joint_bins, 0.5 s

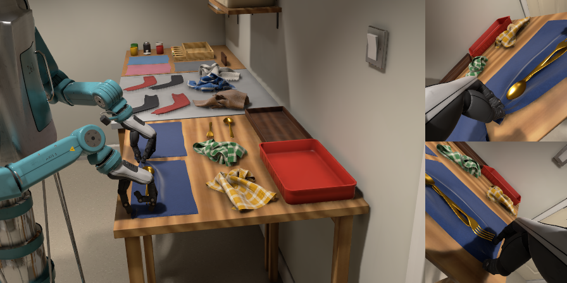R joints -7 19 -31 118 -14 -71 42, 349 -152 20, 0 0 -100, 100 -6 0, 23, tips 15 20 124, 15 73 125, 6 44 75. L joints 14 29 -48 115 3 -78 50, 372 135 31, -10 1 -99, -99 6 11, 0, tips 15 -39 125, 21 -50 125, 5 -48 125. Torso joints 388. Base. Camera 347 -1220 603, 17 92 -37, 98 -19 -3

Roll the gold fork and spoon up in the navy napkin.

128 127 128 124 127 131 129 63 128 128 128 128 128 128 128 128 128 128 128 128 128 128 128 128 0 128 128 128 128 128 128 128 128 128 128 128 128 128
